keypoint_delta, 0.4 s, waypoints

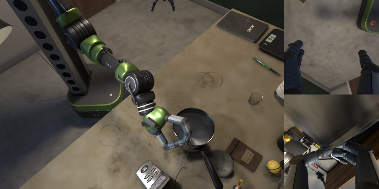R 86 565 187, 78 11 -61, 52 -66 54, 0, tips 0 -6 129, 12 6 131, -12 6 131. L 75 817 1223, 0 100 0, -100 0 1, 126, tips 0 75 145, 12 -74 147, -12 -74 147. Camera 1602, -7 84 54, 100 8 0

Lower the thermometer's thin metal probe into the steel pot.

R483494512497505498502499502t500496500i500504500m500504500 L500500500500500499500500499
